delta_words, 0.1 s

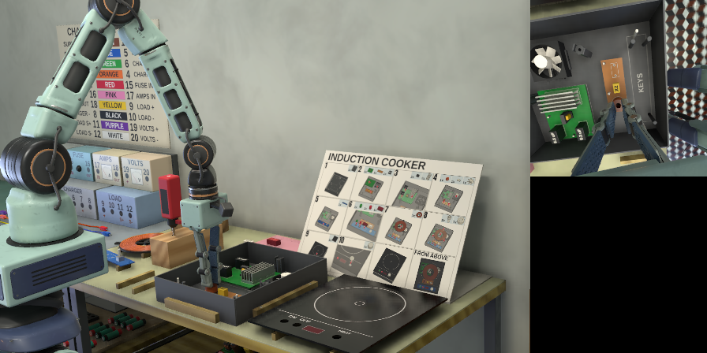R -158 563 1593, 0 100 0, -58 0 -81, 15. Base. Camera 613, -1 21 98, 100 7 0

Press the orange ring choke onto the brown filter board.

R right 0 close 15
